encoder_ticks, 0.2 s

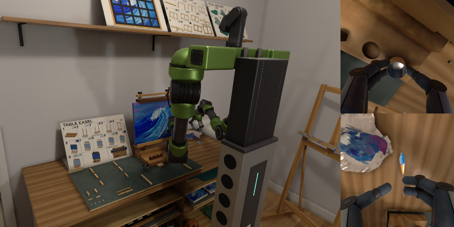R joints 22 20 92 20 -77 151, 611 -399 118, 0 0 -100, -99 -15 0, 21, tips 0 -19 129, 12 18 130, -12 18 130. L joints -36 14 93 18 -71 150, 493 -112 72, 1 2 -100, 43 -90 -1, 32, tips 0 25 145, 12 -24 146, -12 -24 146. Torso joints 610. Base. Camera -618 842 773, 75 -59 -29, -60 -79 6
2301,2276,3089,2271,1176,3763,21,0,-19,129,12,18,130,-12,18,130,1642,2204,3102,2256,1240,3756,32,0,25,145,12,-24,146,-12,-24,146,610,0,0,2048

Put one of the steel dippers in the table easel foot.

2301,2276,3090,2271,1176,3763,21,0,-20,129,12,18,130,-12,19,130,1642,2202,3092,2258,1251,3752,17,0,14,142,12,-15,144,-12,-15,144,610,0,0,2048
